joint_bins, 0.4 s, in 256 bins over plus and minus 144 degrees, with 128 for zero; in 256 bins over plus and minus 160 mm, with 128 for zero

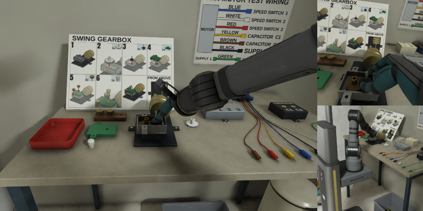R joints -51 -2 -10 127 -78 18 142, 430 282 925, 23 58 -78, 95 -32 3, 11, tips 13 22 104, 13 55 105, 5 36 62. Torso joints 428. Base. Camera -33 319 1179, 90 -8 -42, -7 -100 4

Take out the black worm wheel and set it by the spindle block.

128 128 128 128 126 128 130 38 127 128 128 128 129 128 128 128 128 128 128 128 128
